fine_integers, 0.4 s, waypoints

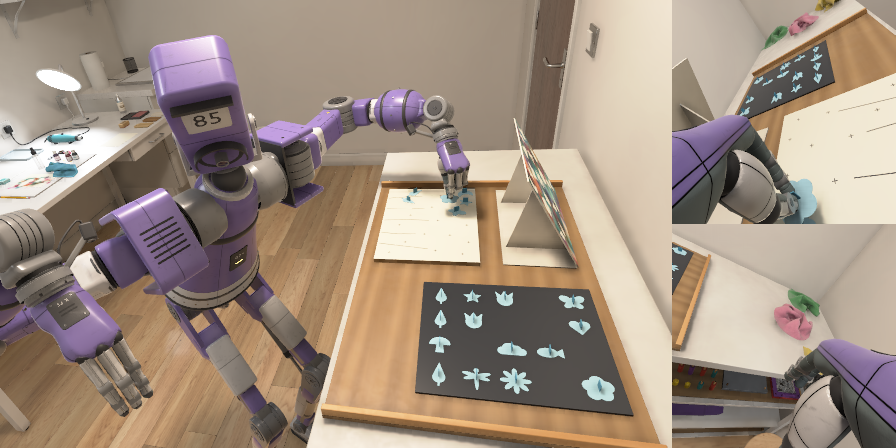R 316 -368 1116, 0 0 -100, 100 0 0, 96, tips 15 -12 123, 21 106 124, 4 106 125, -13 107 122. L 335 492 963, 6 -5 -100, -80 59 -8, 0, tips 15 -39 124, 17 -51 125, 7 -44 65, -10 -41 59. Camera 850 -426 1587, -61 57 -55, 74 66 -13
31609,-36754,111643,-22213,-22215,-16,9600,1493,-1203,12307,2112,10564,12424,394,10632,12533,-1255,10668,12163,33461,49208,96269,-14016,27782,-1132,0,1506,-3882,12400,1673,-5083,12510,651,-4391,6523,-989,-4111,5870

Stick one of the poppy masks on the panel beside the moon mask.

31640,-36733,111653,-22375,-22058,-7,9600,1492,-1200,12307,2112,10562,12425,393,10631,12533,-1256,10666,12164,26924,55534,96215,-10125,29603,-1172,0,1586,-4463,12232,1747,-4508,12279,648,-4392,6512,-987,-4114,5862
